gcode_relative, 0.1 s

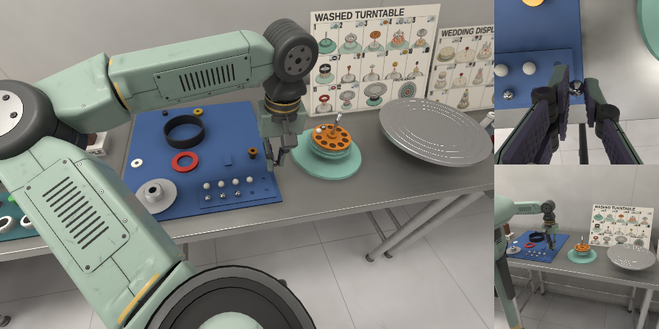R 563 -137 88, -1 -1 -100, -7 -100 2, 14. Base. Head -10 50. Camera 232 -13 485, 63 -11 -77, -17 -99 0

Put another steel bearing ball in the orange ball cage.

G91 G1 X11.4 Y-20.4 Z5.7 A0.0 B-0.2 C0.5 S10.1
